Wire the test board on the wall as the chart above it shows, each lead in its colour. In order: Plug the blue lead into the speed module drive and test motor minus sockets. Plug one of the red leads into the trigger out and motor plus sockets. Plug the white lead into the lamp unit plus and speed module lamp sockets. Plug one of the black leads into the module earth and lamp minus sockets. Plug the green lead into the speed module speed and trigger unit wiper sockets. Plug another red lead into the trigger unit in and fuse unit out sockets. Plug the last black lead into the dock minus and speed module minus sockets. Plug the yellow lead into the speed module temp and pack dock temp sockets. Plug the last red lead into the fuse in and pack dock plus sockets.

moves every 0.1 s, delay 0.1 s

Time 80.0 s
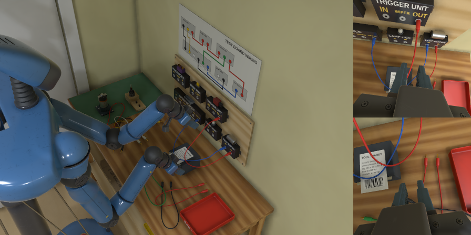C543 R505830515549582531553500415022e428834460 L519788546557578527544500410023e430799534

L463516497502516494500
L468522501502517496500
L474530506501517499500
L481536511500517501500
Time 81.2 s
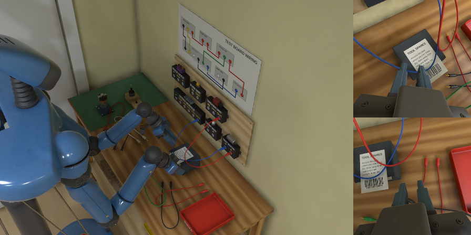C543 R505830515549582531553500415022e428834460 L499828558557581488480500402023e400824550

hold
hold
hold
R500499500
R500496500e501496501 L499496500e500497500
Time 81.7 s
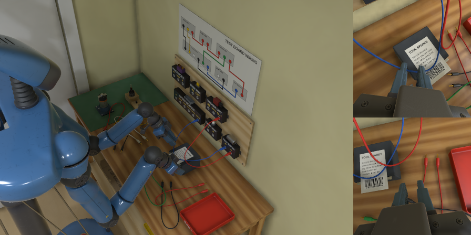C543 R505830515549582531553500415022e428834460 L499830559556582488479500402023e400824550

R500490500e500490501 L499490500e500490500
R500484500e500483500 L500483500e500483500
R499478500e501479501 L500478500e501479500
R499474499e503478503 L500474500e502478500
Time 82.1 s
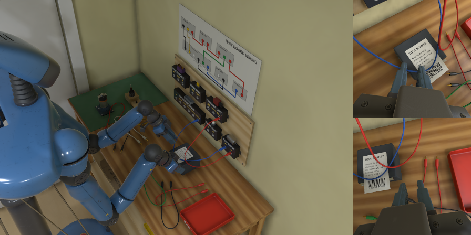C543 R505826515549582531553500415022e428830460 L499825559556582488479500402023e400820550

R500476500e502479502 L500476500e502479500
R500479500e501480501 L500479500e500480500
R500480500e500480500 L500480500e500480500
R500480500e500480500 L500480500e500480500
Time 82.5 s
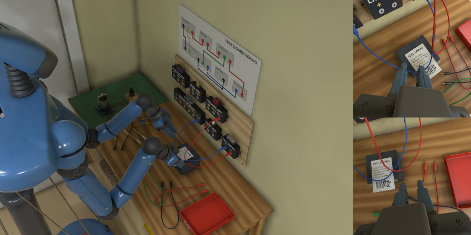C543 R505816515549582531553500415022e429821461 L499815559556582488479500402023e401811551

R500480500e500480500 L500480500e500480500
R500480500e500480500 L500480499e500480500
R500481500e500480500 L500480500e499480500
R500481500e500480500 L500480500e499480500
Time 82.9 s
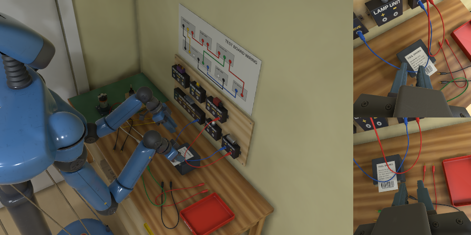C543 R505807515549582531553500415022e429812461 L499806559556582488479500402023e401802550

R500480500e500480500 L499480500e499480500
R500479500e500479501 L499479500e500480500
R499481500e499480500 L500481500e499480500
R499487500e496481497 L500487500e497482499
